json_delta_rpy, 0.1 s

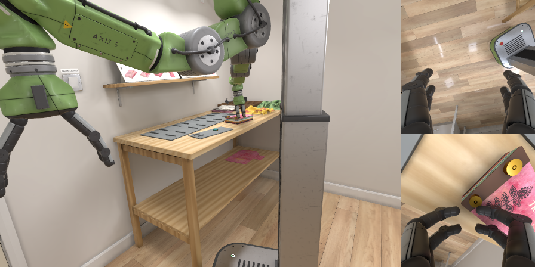R 165 -674 40, -10 -3 -99, 24 -97 0, 25, tips 18 -21 131, 18 21 131, -18 20 131, -18 -20 131. L 290 509 195, 0 0 -100, -56 -83 0, 126, tips 18 74 147, 18 -74 147, -18 -74 147, -18 74 147. Base. Camera -43 743 324, 32 -91 -25, -95 -31 -7

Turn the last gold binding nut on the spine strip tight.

{"right": {"position": {"x": 2.3, "y": -3.5, "z": 0.1}, "rotation": {"roll": -0.4, "pitch": 0.2, "yaw": 12.5}, "grip": 0.19}}
